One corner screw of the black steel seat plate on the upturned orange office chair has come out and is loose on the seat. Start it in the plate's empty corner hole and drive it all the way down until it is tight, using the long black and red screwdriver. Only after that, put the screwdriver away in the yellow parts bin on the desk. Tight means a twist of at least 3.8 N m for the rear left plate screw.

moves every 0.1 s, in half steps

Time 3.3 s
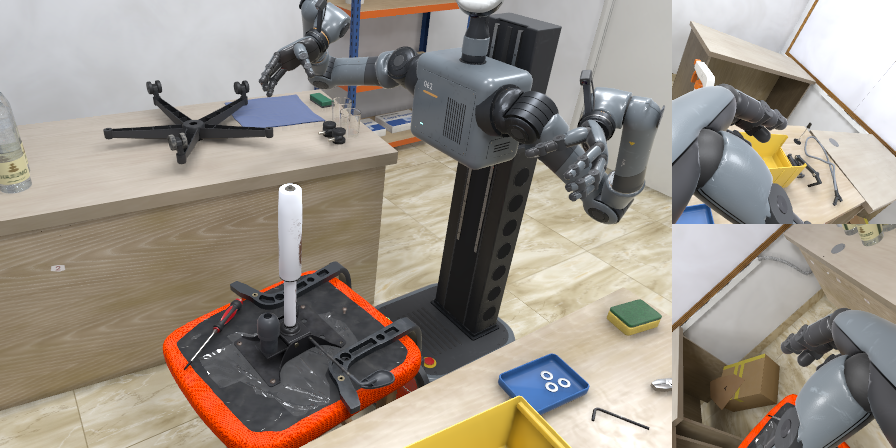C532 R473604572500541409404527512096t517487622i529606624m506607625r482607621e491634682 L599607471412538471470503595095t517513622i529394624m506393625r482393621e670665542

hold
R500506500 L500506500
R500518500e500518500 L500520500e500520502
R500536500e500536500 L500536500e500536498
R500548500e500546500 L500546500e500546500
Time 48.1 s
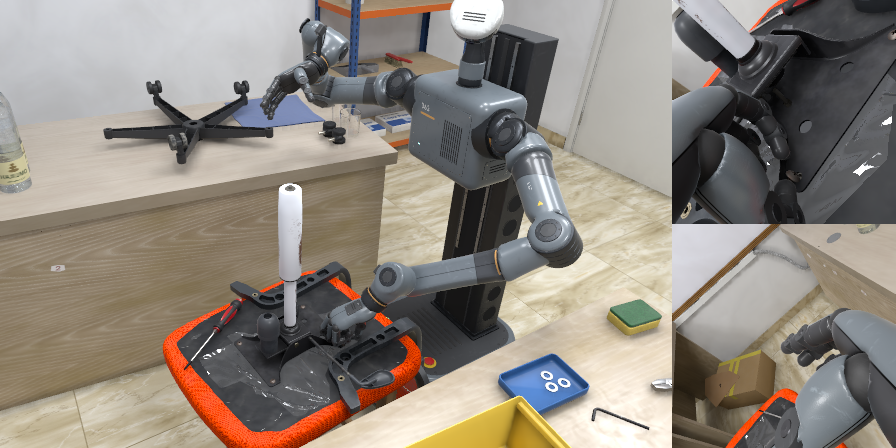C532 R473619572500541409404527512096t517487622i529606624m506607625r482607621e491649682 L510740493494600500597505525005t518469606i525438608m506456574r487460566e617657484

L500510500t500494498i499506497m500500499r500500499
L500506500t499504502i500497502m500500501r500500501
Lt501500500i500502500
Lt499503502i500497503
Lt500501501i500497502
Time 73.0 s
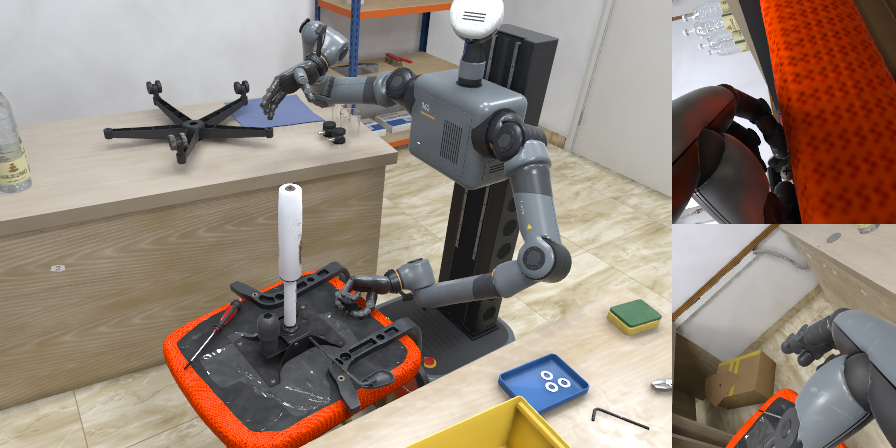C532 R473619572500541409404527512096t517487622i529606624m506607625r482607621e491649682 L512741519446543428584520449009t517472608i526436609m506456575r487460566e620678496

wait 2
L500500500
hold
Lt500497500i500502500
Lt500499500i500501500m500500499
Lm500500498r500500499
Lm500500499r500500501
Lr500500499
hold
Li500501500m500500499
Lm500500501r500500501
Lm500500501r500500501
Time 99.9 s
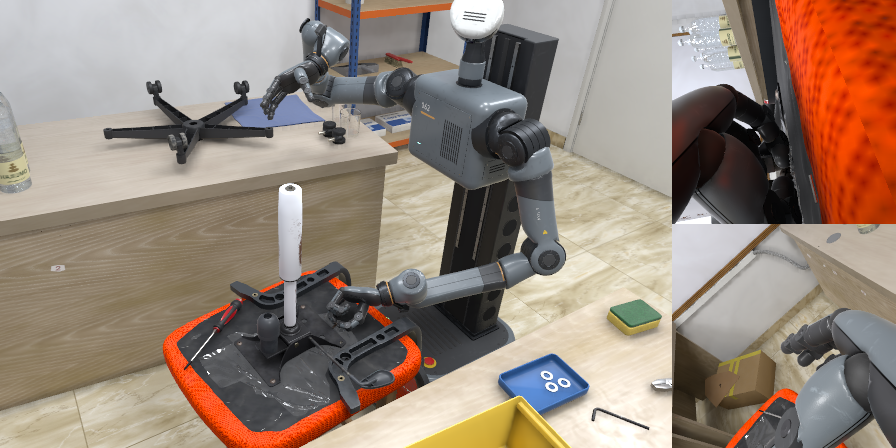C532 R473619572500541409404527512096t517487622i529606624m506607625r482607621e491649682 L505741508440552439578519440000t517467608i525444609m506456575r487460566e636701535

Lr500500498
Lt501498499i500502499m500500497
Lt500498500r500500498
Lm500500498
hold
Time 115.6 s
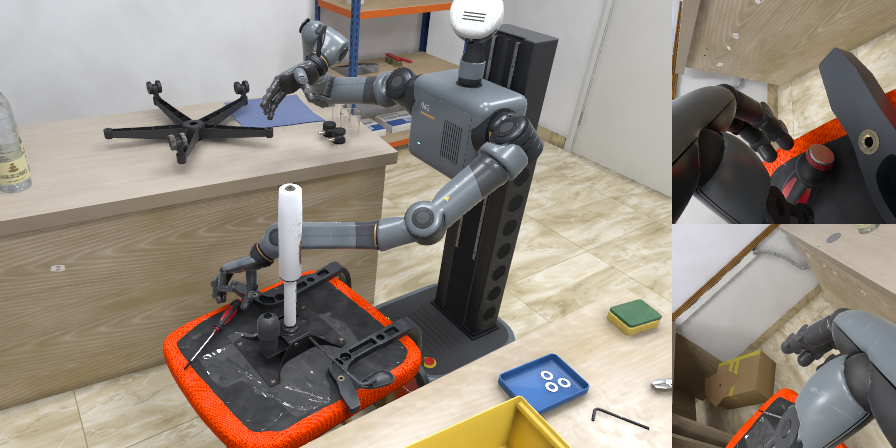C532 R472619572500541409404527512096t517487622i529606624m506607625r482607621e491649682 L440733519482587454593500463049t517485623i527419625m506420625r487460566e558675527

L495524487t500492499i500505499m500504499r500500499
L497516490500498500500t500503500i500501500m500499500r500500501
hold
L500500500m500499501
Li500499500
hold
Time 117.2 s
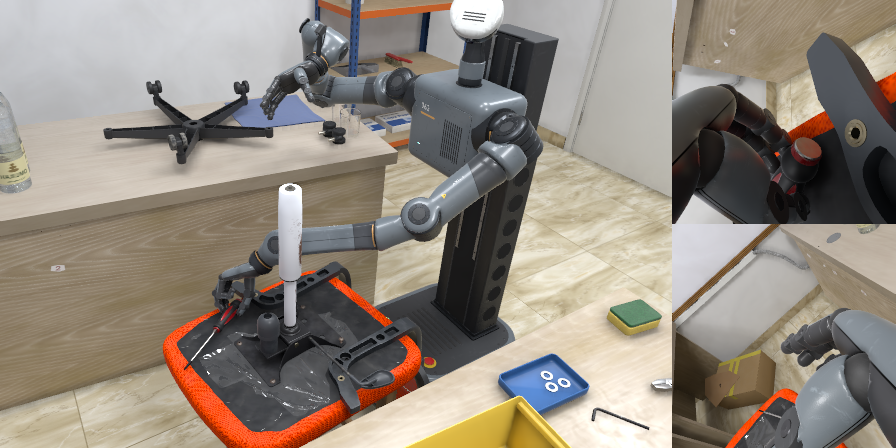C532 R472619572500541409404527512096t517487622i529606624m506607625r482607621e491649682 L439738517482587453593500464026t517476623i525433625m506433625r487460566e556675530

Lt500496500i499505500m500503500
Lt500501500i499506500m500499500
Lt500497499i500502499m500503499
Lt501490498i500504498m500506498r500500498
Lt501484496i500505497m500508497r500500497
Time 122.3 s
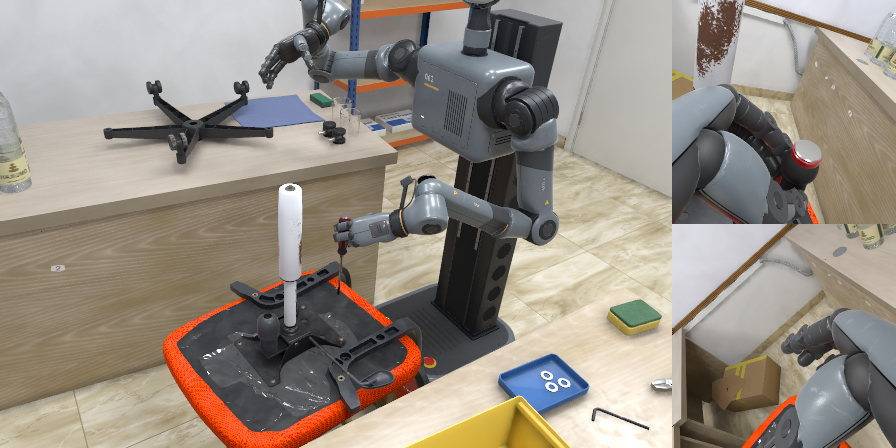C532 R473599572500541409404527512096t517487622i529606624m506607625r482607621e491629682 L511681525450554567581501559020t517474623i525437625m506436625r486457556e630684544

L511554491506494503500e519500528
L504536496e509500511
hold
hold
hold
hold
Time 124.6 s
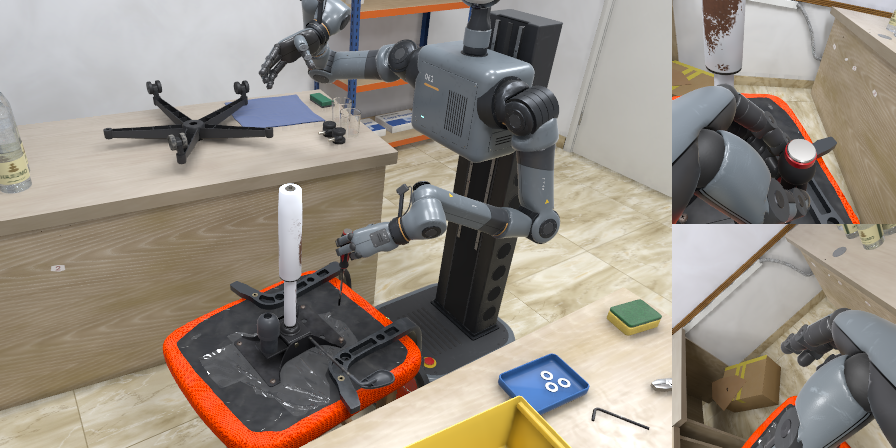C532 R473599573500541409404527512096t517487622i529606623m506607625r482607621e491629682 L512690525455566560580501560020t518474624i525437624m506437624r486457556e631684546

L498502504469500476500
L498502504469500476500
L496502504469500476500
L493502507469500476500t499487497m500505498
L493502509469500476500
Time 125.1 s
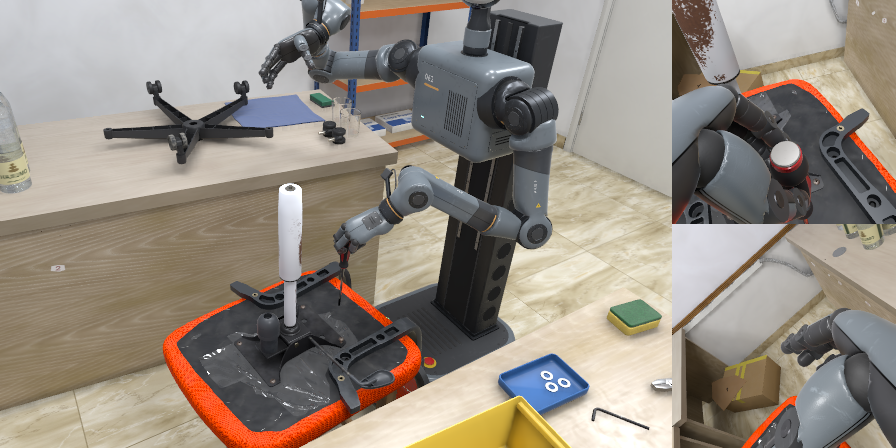C532 R473599573500541409404527512096t517487622i529606623m506607625r482607621e491629682 L511690525472589536580501560020t518474624i525437624m506438624r486457556e624685540

L493502511469500476500
L493504511469500476500
L491504511469500476500
L491504511469500476500
L493504509472500479500
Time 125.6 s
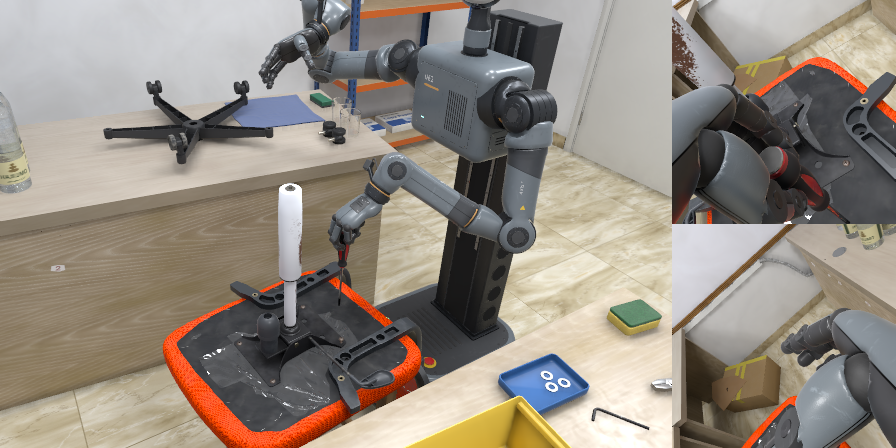C532 R473599573500541409404527512096t517487622i529606624m506607625r482607621e491629682 L510690527492599509580501560019t516474623i525436624m506439624r486457556e613684534

L493504509476500483500
L495504505485500488500
hold
hold
L502490500t503484496i499509498m500504498
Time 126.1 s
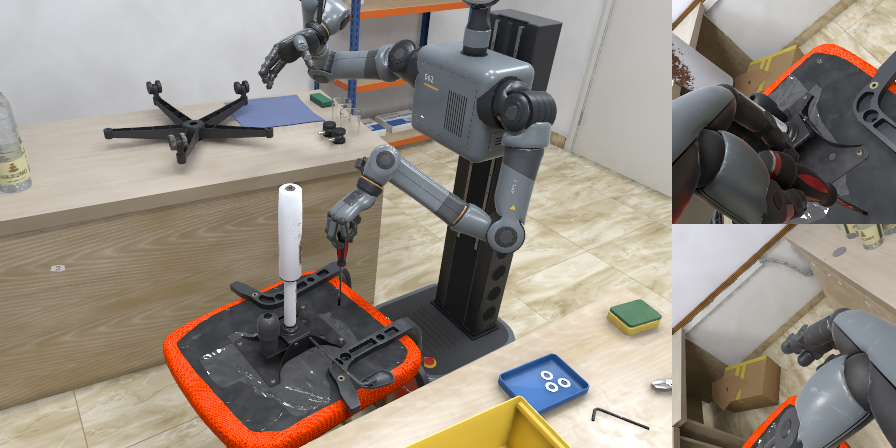C532 R473599573500541409404527512096t517487622i529606624m506607625r482607621e491629682 L509690528500600499580501560019t516473623i525436625m506439624r486457556e607683532

L502478500t504475492i499514496m500509496r500501501
L498468500t505470489i499517494m500511495r500500501
L500468500t505469488i498520493m500514494
L500478500
Lr500500499
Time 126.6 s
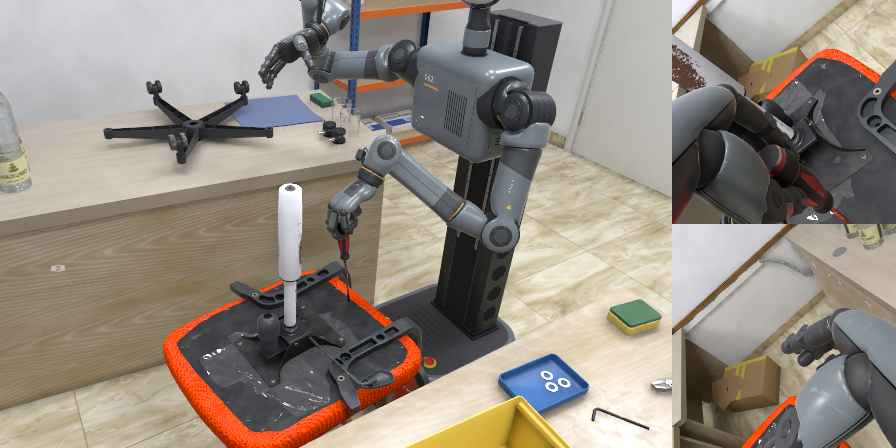C532 R472599572500541409404527512096t517487622i529606624m506607625r482607621e491629682 L509683528501600499580500560017t516472623i525436625m506439624r486457557e604683532

Lt505469488
hold
L501498494
L496496461502494504500
L492494427503488508500
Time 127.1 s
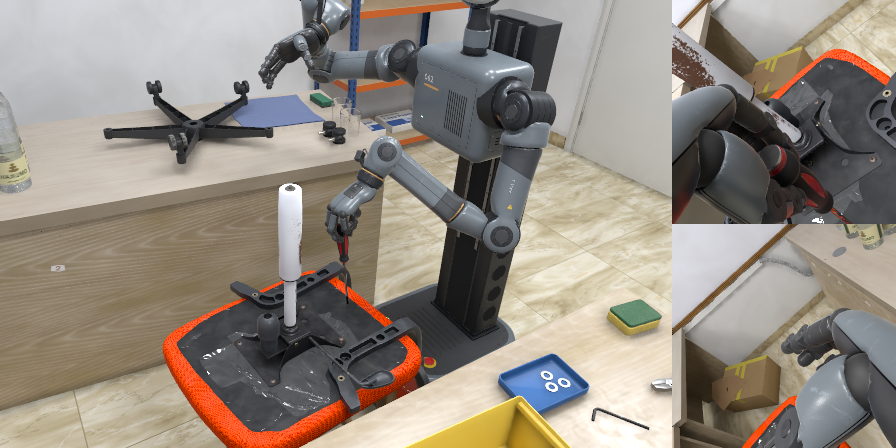C532 R473599573500541409404527512096t517487622i529606624m506607625r482607621e491629682 L509683525500600499579501562017t516472623i525436625m506439624r486457556e604683531

L490494410505486509500
L491492408505486511500
L492494412503486510500
L493498423503488508500
L495506443503492506500
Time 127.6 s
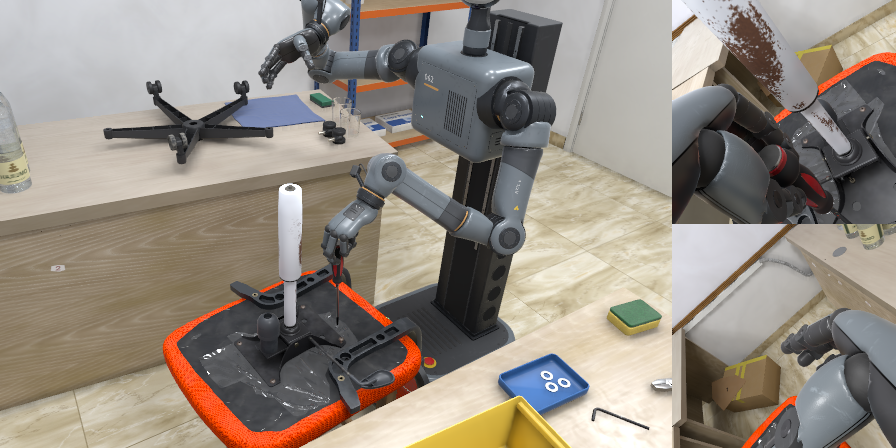C532 R473599572500541409404527512096t517487622i529606624m506607625r482607621e491629682 L506682500491600503570504571017t516472623i525436625m506439624r486457556e604681527

L496514461502494504500
L498512482
hold
L500498500498500502500
hold
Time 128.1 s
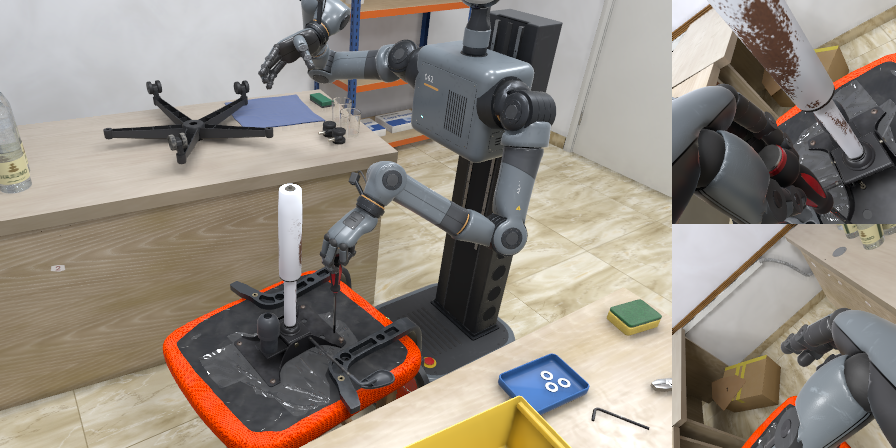C532 R472600572500541409404527512096t517487622i529606624m506607625r482607621e491629682 L506684497489599503568506573017t516472623i525436625m506439624r486457556e605681526

hold
L507504505
L515508510t506469488
L515512510
L509514507
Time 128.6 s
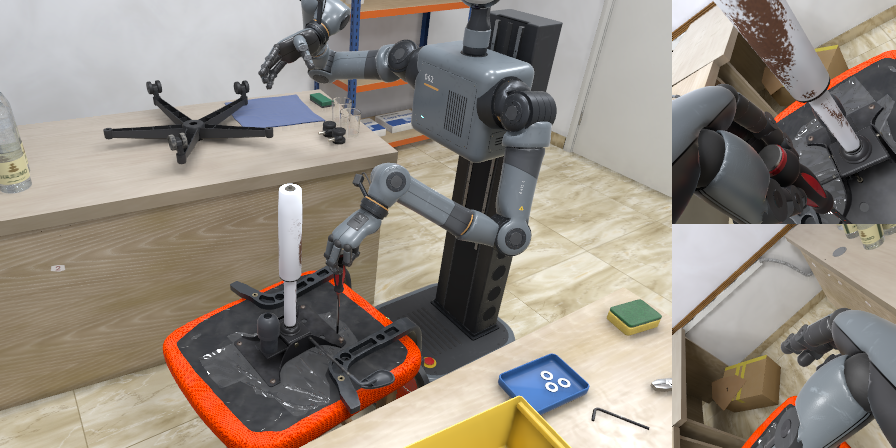C532 R473599572500541409404527512096t517487622i529606624m506607625r482607621e491629682 L508686498489599502568506573017t517472623i525436625m506439624r486457556e608682528

L506514503
L502514500
L500512500
L500508500
hold
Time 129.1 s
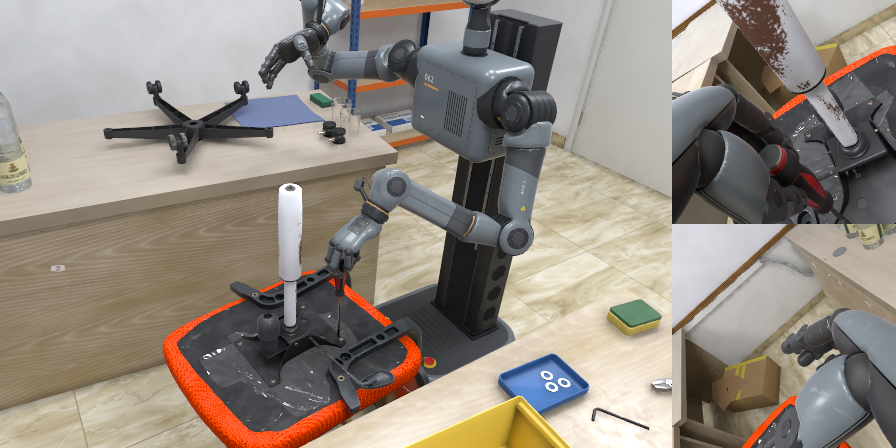C532 R473599572500541409404527512096t517487622i529606624m506607625r482607621e491629682 L508689498489599502568506573017t517472623i525436625m506439624r486457556e610682529

hold
hold
L500494500e499496492
L500484500
L500476500
L500476500
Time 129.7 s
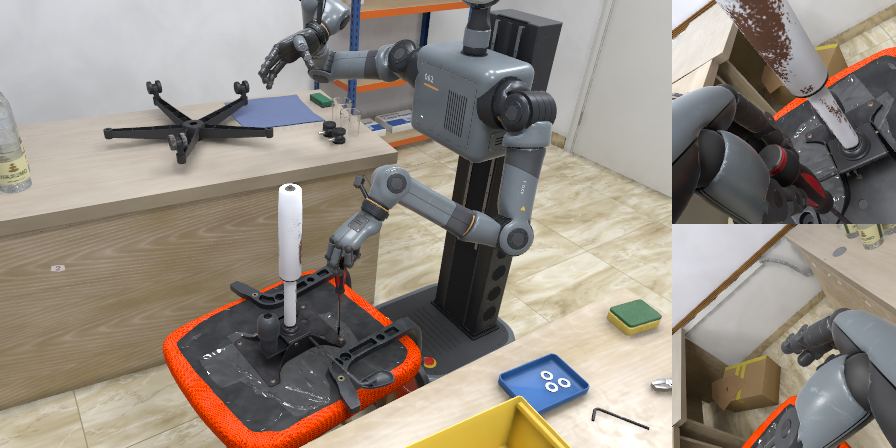C532 R472600572500541409404527512096t517487622i529606623m506607625r482607621e491629682 L508686498489599503568506573017t517472623i525436625m506439624r486457556e609682527

hold
L500494500
hold
hold
L503498492502494500500
L506500487502490500500
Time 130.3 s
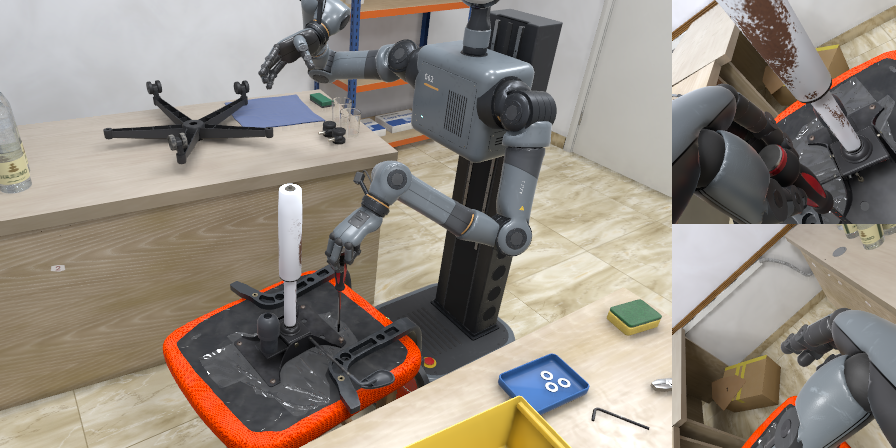C532 R473600572500541409404527512096t517487622i529606623m506607625r482607621e491629682 L508684498489599503567505574017t517472623i525436625m506439624r486457556e608681527

L508500483502488500500t506469488i498521492m500513494
L508500483502488500500
L508500485502488500500
L506500485502488500500
L503500490
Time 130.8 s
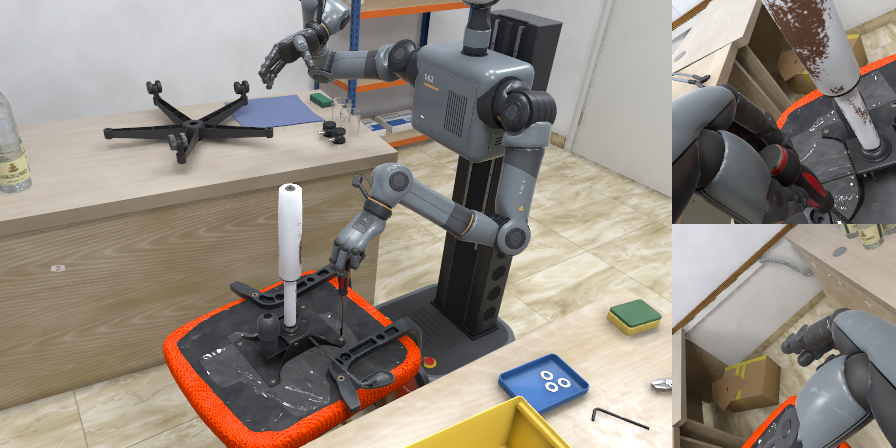C532 R473600572500541409404527512096t517487622i529606624m506607625r482607621e491629682 L510685494488599504559504580017t518472623i525436625m506439624r486457556e607682528

L502498496
hold
hold
L498500500500498500500
L498502498
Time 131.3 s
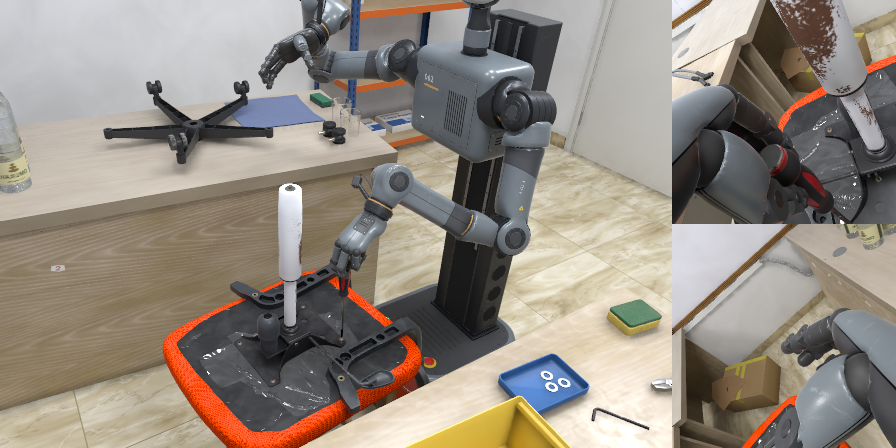C532 R473599572500541409404527512096t517487622i529606624m506607625r482607621e491629682 L511685493488599504557504582017t518472623i525436625m506439624r486457556e607682528

hold
hold
L500498500
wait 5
L502500500
hold
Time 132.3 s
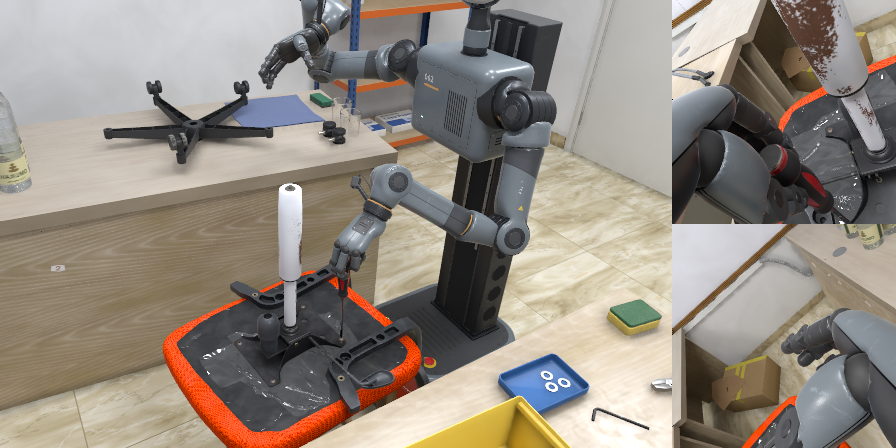C532 R473600572500541409404527512096t517487622i529606624m506607625r482607621e491629682 L510685493488599504557504582017t518472623i525436625m506439624r486457556e607682528

L500500502500490500500
L500500502500484500500
L500502500500510500500
L498500498500532500500
L502500498500504500500t504469488m500512495
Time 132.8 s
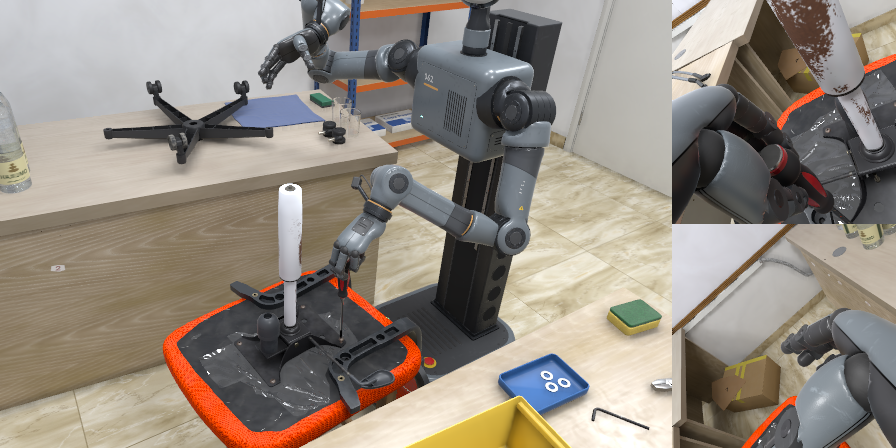C532 R472600573500541409404527512096t517487622i529606624m506607625r482607621e491629682 L510685493489599504562504579017t518472623i525436625m506440624r486457556e608682527

L504500500500470502500
L500500504500494500500
L496500502500528500500
L500500498500504500500
L504500498500468500500
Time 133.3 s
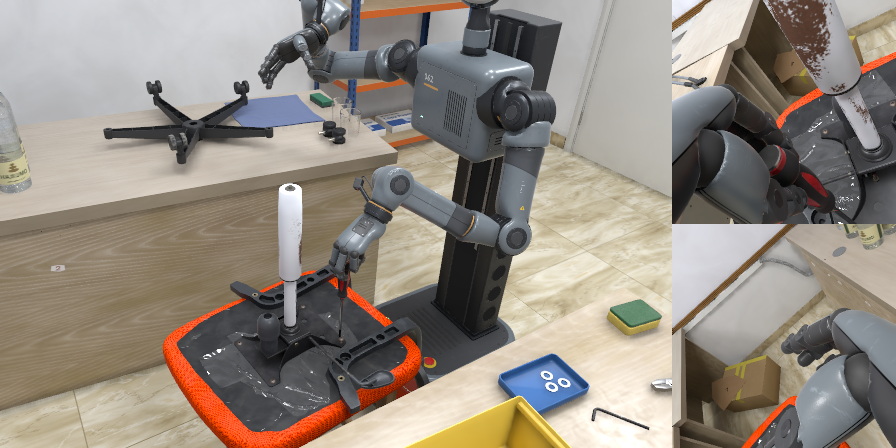C532 R473600572500541409404527512096t517487622i529606623m506607625r482607621e491629682 L510686492488599504559504581017t517472623i525436625m506440625r486457556e608682528

L500500502500494500500e500498498
L498500502500532500500
L502498498500514500500
L504500498500478500500
L500500502500482500500
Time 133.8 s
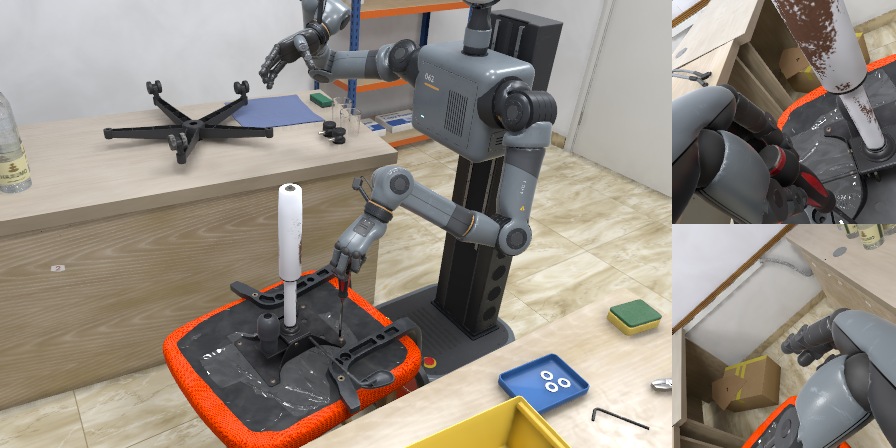C532 R473599572500541409404527512096t517487622i529606623m506607625r482607621e491629682 L511686492488599504555504583017t517472623i525436625m506440625r486457556e607682528

L498502504500504500500
L500502500498510500500
hold
hold
hold
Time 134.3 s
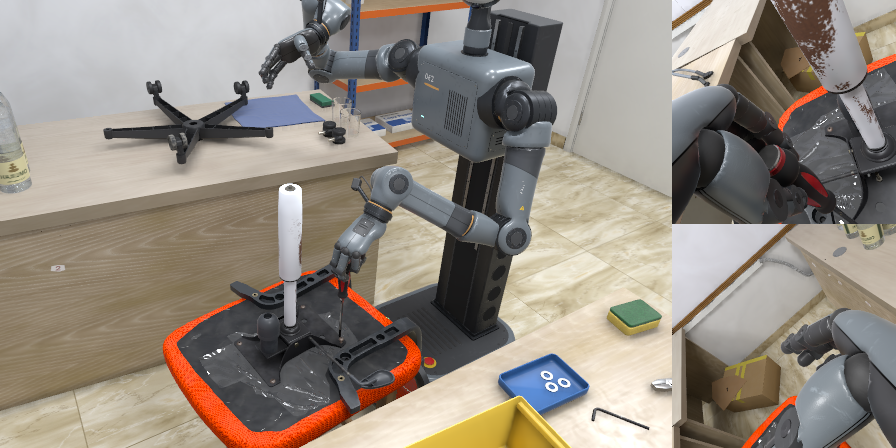C532 R473599572500541409404527512096t517487622i529606623m506607625r482607621e491629682 L511686493488599503558504582017t517472623i525436625m506440625r486457556e608682528

hold
L498498502
L498494502
L497490506
L499490508
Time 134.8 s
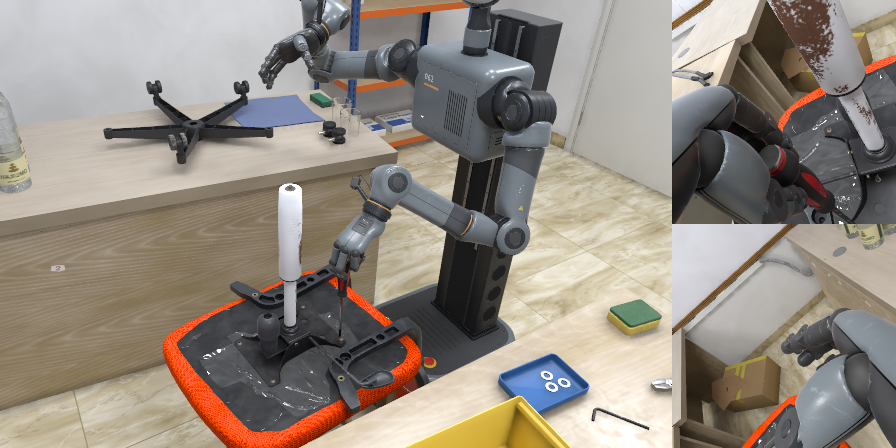C532 R473600572500541409404527512096t517487622i529606623m506607625r482607621e491629682 L510685493488599503557504582017t517472623i525436625m506440625r486457556e607682528

L499494506
hold
hold
hold
L503500494
L507500489
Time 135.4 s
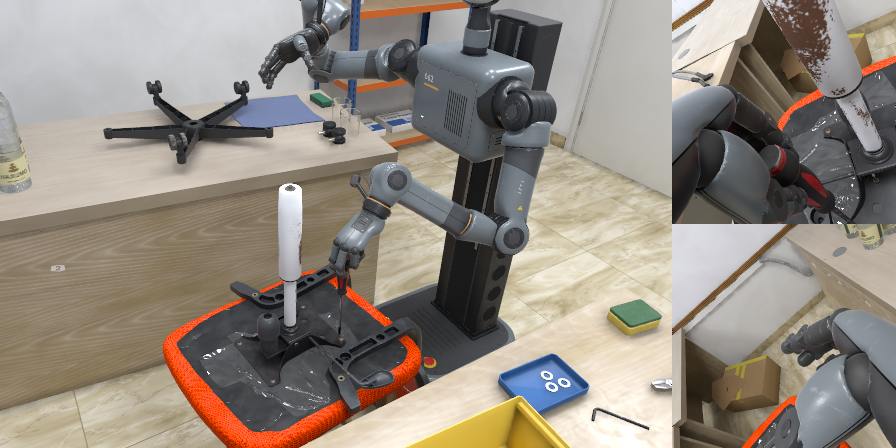C532 R472600572500541409404527512096t517487622i529606623m506607625r482607621e491629682 L510685494488599503558504582017t517472623i525436625m506440625r486457556e607682528

L507500489
L505500493
L502500496
hold
L500500500
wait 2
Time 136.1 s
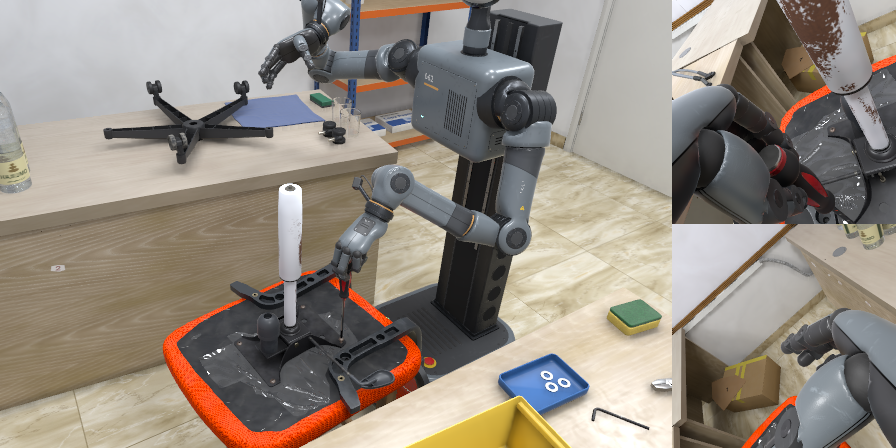C532 R473600572500541409404527512096t517487622i529606623m506607625r482607621e491629682 L511685492488599503557504582017t517472623i525436625m506440625r486457556e608682528

hold
hold
L500498502
hold
hold
L500500500
hold
L500502500
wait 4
L502496500
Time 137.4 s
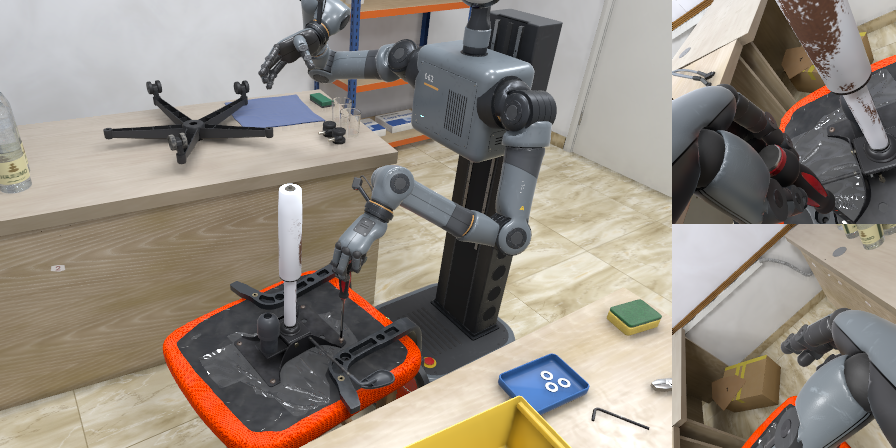C532 R473600572500541409404527512096t517487622i529606623m506607625r482607621e491629682 L511685492488599503558504582017t517472623i525436625m506440625r486457556e608682528

hold
hold
hold
L500500500
L500502500
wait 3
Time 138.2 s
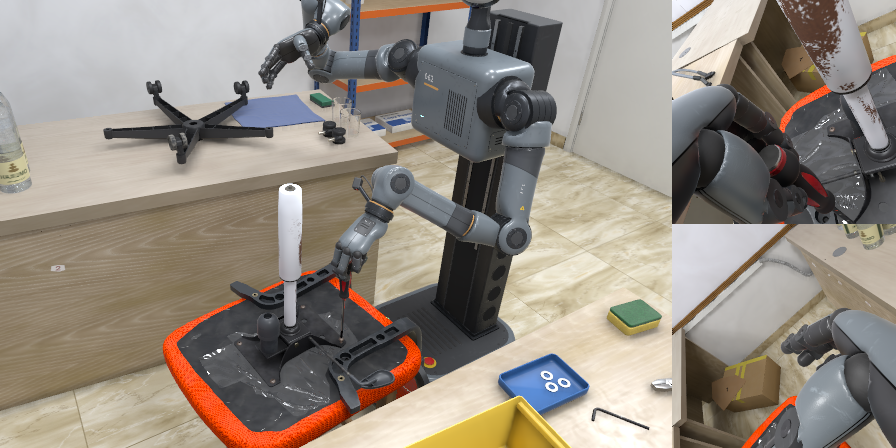C532 R473600572500541409404527512096t517487622i529606623m506607625r482607621e491629682 L511685492488599503557504582017t517472623i525436625m506440625r486457556e608682528

L500502500502498500500
L502502502502492500500
L502502502500490500500
L500502500500506500500
L498502498500522500500
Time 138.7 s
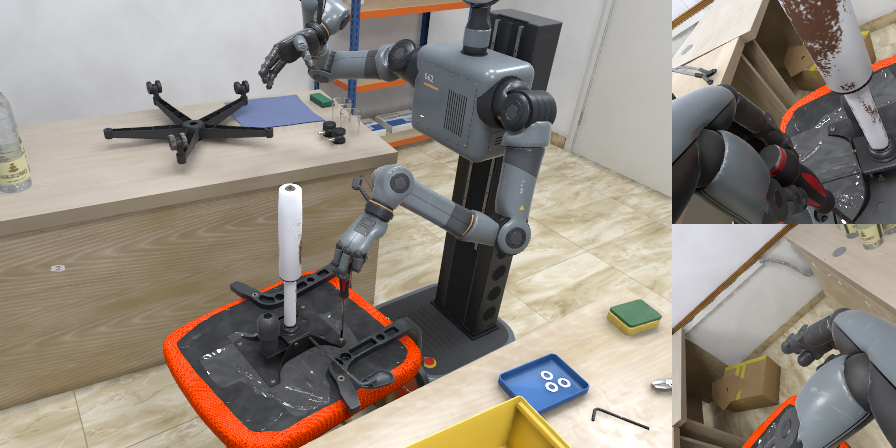C532 R472600573500541409404527512096t517487622i529606623m506607625r482607621e491629682 L511685492488599503558504581017t517472623i525436625m506440625r486457556e608682529

L500502498500512500500
L500502500500494500500t505469488i498522491
L500502502500490500500
hold
hold
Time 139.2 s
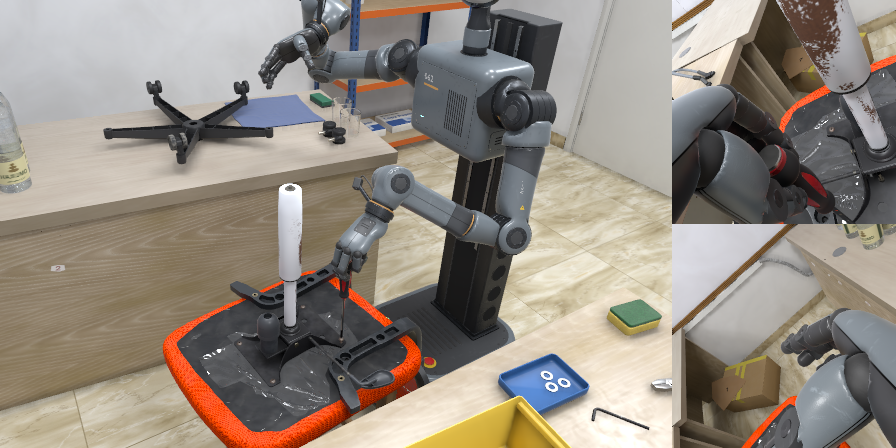C532 R472600573500541409404527512096t517487622i529606623m506607625r482607621e491629682 L511685492488599503557505582017t517472623i525436625m506440625r486457556e608682528

hold
L500502498
L500502498
L500502498500494500500
L500502500500488500500
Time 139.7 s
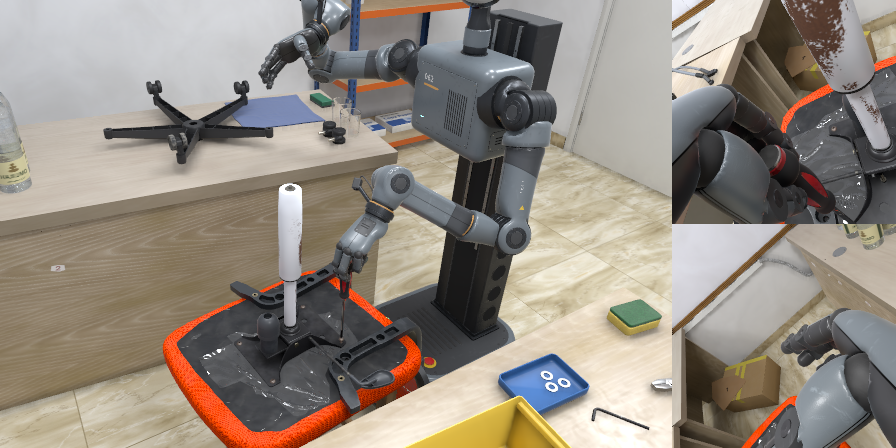C532 R473599572500541409404527512096t517487622i529606623m506607625r482607621e491629682 L511685492488599503555504583017t517472623i525436625m506440625r486457556e608682529

L500502500500484500500
L500502500500486500500
L500502500500498500500
L500502500500514500500
L500502498500522500500
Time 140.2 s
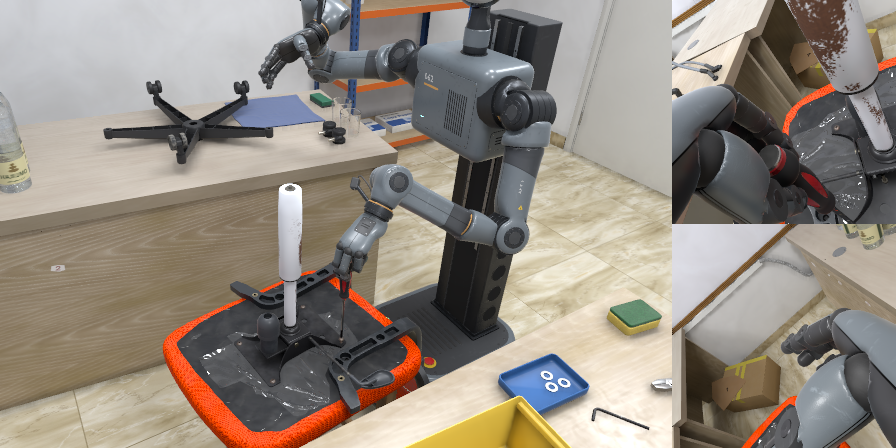C532 R473599573500541409404527512096t517487622i529606623m506607625r482607621e491629682 L511685492488599503555504584017t517472623i525436625m506440625r486457556e607682529

L498502498500524500500
L498502498500522500500
L498502498500516500500
L500502500500498500500e502500496
L502502500500480500500e493502505
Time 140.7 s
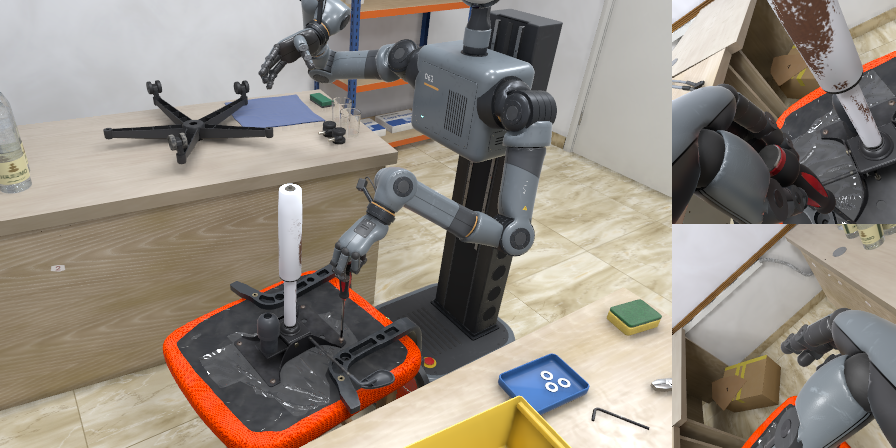C532 R473599572500541409404527512096t517487622i529606623m506607625r482607621e491629682 L511685492488599504562504578017t517472623i525436625m506440625r486457556e609681527

L502502500500482500500
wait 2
L500502500
hold
L500500500
L498496502
L491496509
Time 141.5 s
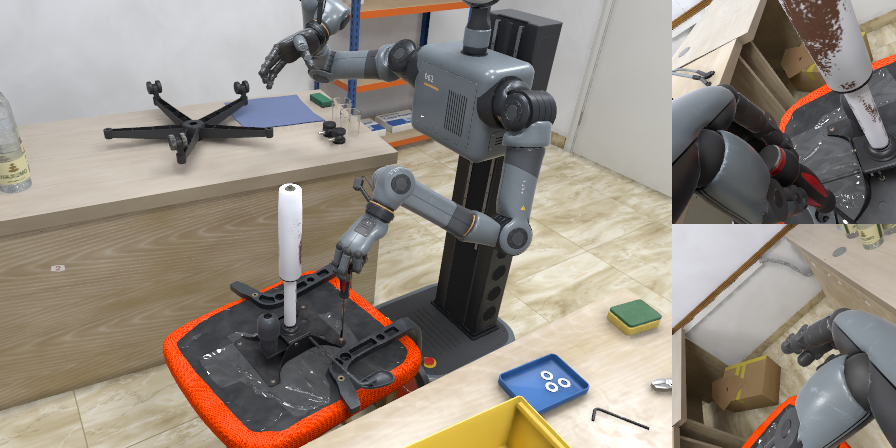C532 R473600572500541409404527512096t517487622i529606623m506607625r482607621e491629682 L511685492488599503558504582017t517472623i525436625m506440625r486457556e608682528

L484496514
L488496513
hold
L500498500
hold
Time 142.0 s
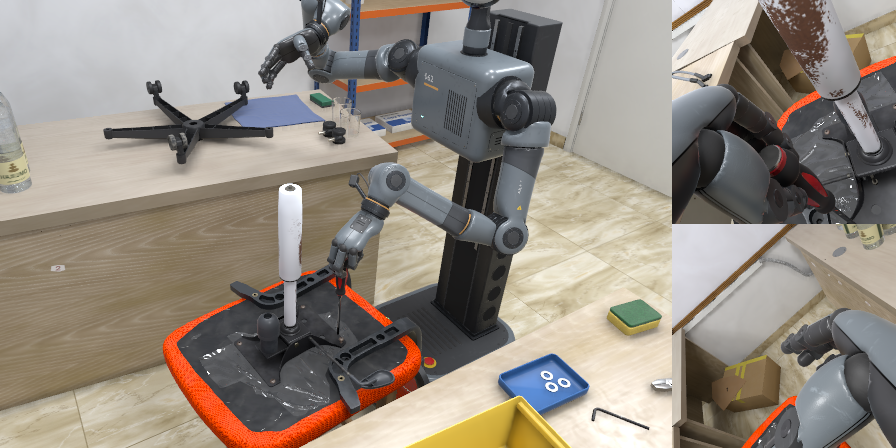C532 R472599572500541409404527512096t517487622i529606623m506607625r482607621e491629682 L509685494488599503558504582017t517472623i525436625m506440625r486457556e606682528

hold
hold
L507498495
L511500489
L511500489
L509498493
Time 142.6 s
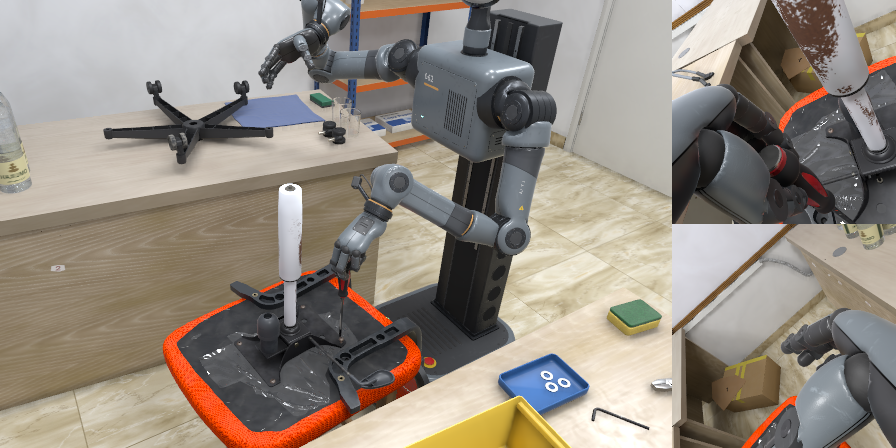C532 R473599572500541409404527512096t517487622i529606623m506607625r482607621e491629682 L511685492488599503558504582017t517472623i525436625m506440625r486457556e608682528

hold
L502500500
L500502500
L500502500
L500502500
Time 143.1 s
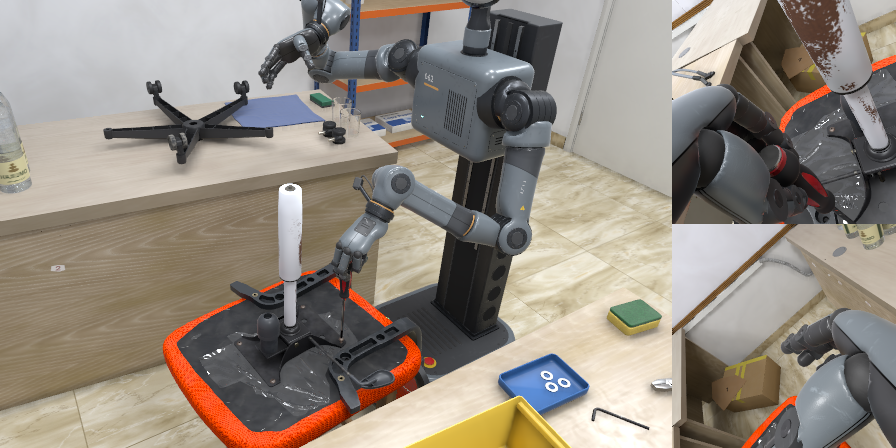C532 R473600572500541409404527512096t517487622i529606623m506607625r482607621e491629682 L511685492488599503558504582017t517472623i525436625m506440625r486457556e608682528

L500502500
hold
hold
L502502500500496500500
L502502502500494500500
L500502502500502500500
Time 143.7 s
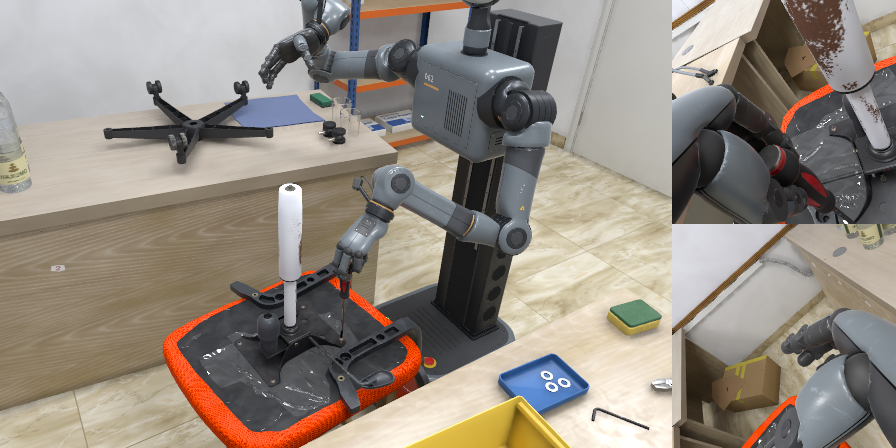C532 R473599572500541409404527512096t517487622i529606623m506607625r482607621e491629682 L512685492488599503556505583017t517472623i525436625m506440625r486457556e608682528

L498502500500510500500
L500502498500502500500
L502502500502492500500
L500502502502498500500
L498502500500508500500
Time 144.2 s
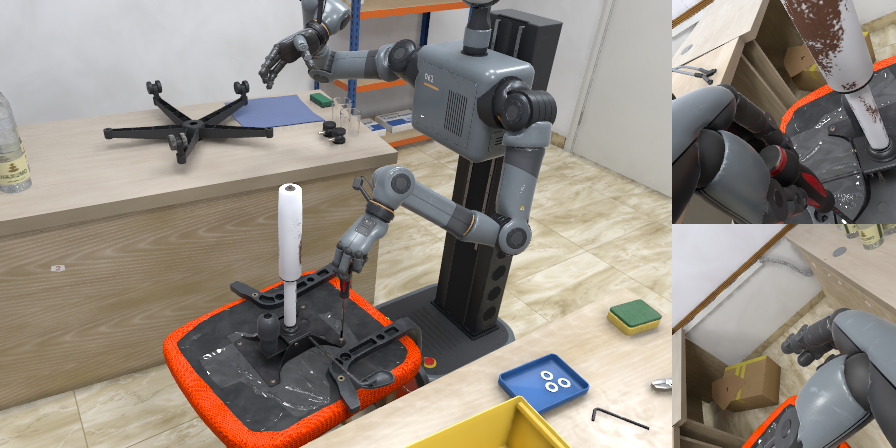C532 R473599572500541409404527512096t517487622i529606623m506607625r482607621e491629682 L511685492488599503557504582017t517472623i525436625m506440625r486457556e608682528

L500502498500506500500
L500502498500498500500
L500502500500496500500
hold
hold
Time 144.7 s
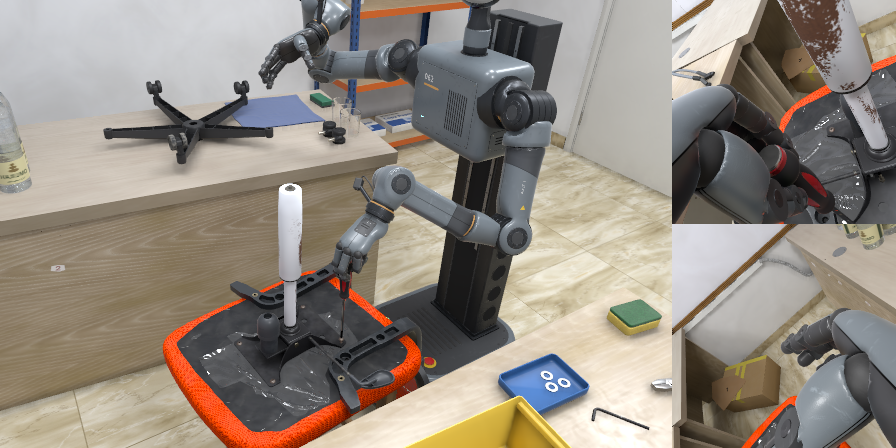C532 R473600573500541409404527512096t517487622i529606623m506607625r482607621e491629682 L511685492488599503558505582017t517472623i525436625m506440625r486457556e608682528

hold
L500502502500494500500
L500502502500490500500
L500502502500502500500
L498502500500514500500
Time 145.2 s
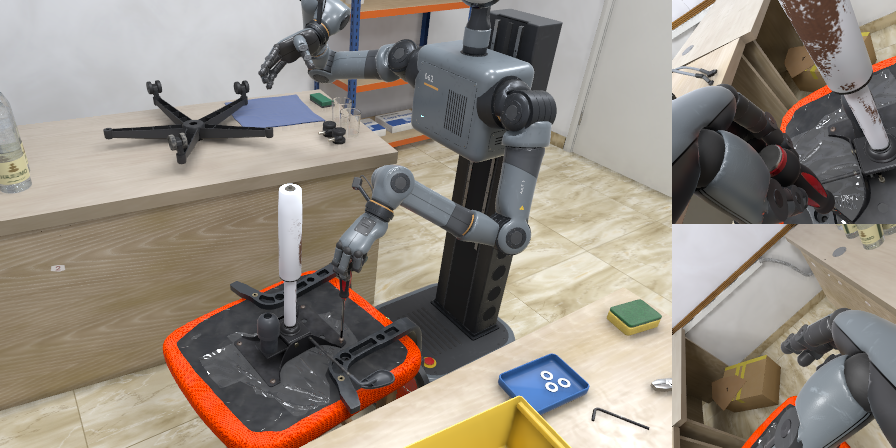C532 R472600573500541409404527512096t517487622i529606623m506607625r482607621e491629682 L511685492488599503557505582017t517472623i525436625m506440625r486457556e608682529

L500502498500502500500
L502502500500486500500
L500502502500498500500
L498502500500518500500
L500502498502512500500
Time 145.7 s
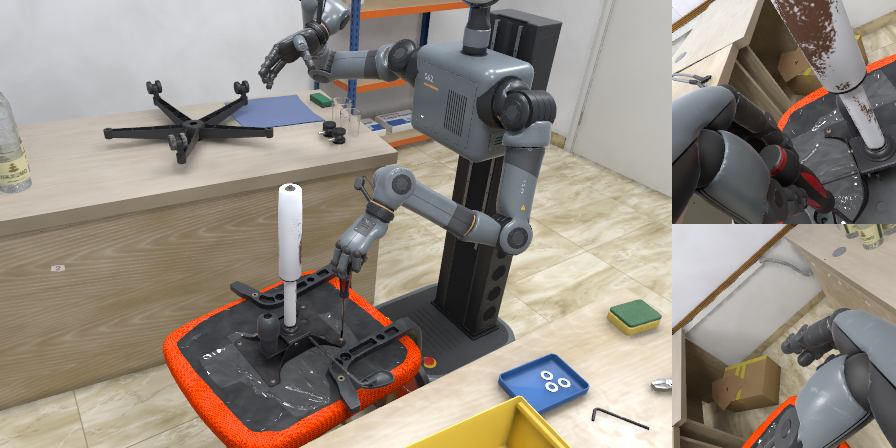C532 R472600573500541409404527512096t517487622i529606623m506607625r482607621e491629682 L511685492488599503561505579017t517472623i525436625m506440625r486457556e609682528

L500502498502494500500
hold
hold
hold
L502502500500498500500
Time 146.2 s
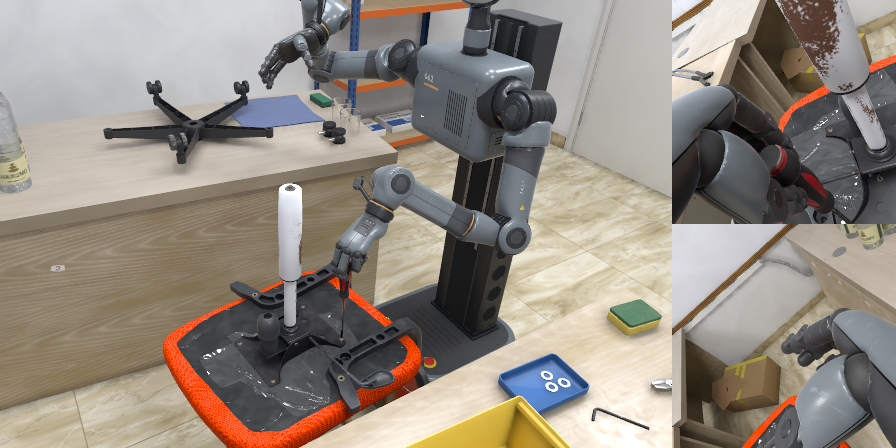C532 R473599573500541409404527512096t517487622i529606623m506607625r482607621e491629682 L511685492488599503558504582017t517472623i525436625m506440625r486457556e608682529

hold
hold
L500498500
L500496500
L498496498
L498496496
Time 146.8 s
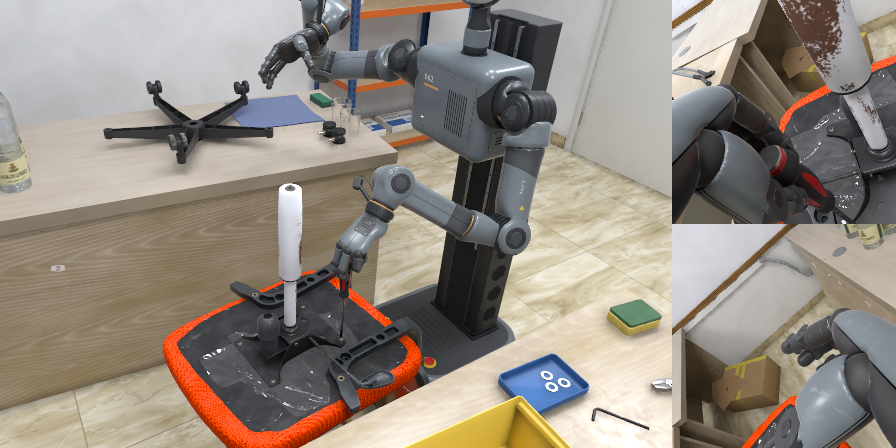C532 R473600572500541409404527512096t517487622i529606623m506607625r482607621e491629682 L511685492488599504557504582017t517472623i525436625m506440625r486457556e608682529

hold
hold
L500500500
L500502500
L502504500
Lt505470489m500511495
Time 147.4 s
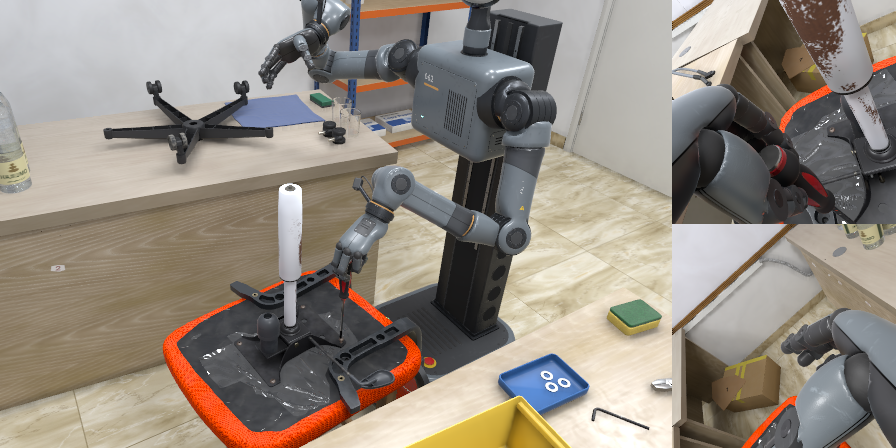C532 R473599572500541409404527512096t517487622i529606623m506607625r482607621e491629682 L511685492487599503557504582017t517472623i525436625m506440625r486457556e608682529

hold
L500502500
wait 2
L500498500
L500494500e499498490
Le499498492
hold
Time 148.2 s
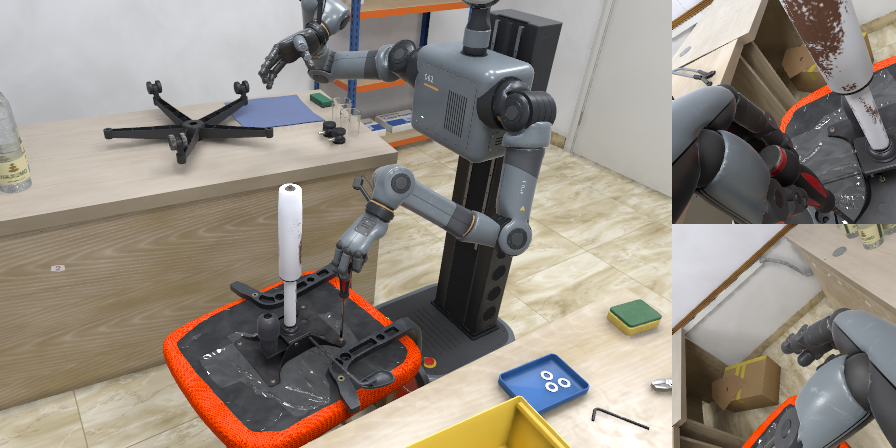C532 R472600572500541409404527512096t517487622i529606623m506607625r482607621e491629682 L511685492488599503557504582017t517472623i525436625m506440625r486457556e608682527

L502498502
L502500502
L500502500
hold
L500500500
